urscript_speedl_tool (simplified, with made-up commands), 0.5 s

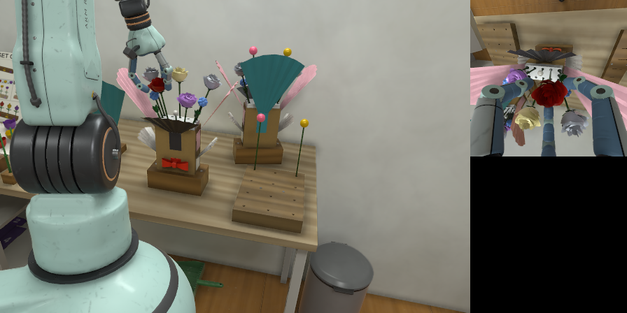R -186 280 906, 25 96 10, -74 12 67, 56, tips 0 -36 147, 31 17 146, -31 18 146. Base. Camera 570, 3 47 88, 100 -7 0

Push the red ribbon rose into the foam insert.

speedl(in_tool([-0.002, 0.001, -0.012, -0.01, 0.02, 0.00]), a=5)
rq_move(151)
set_thumb([0.000, 0.000, 0.000])
set_index([0.000, 0.000, 0.000])
set_middle([0.000, 0.000, 0.000])
set_base([0.000, 0.000, 0.000])
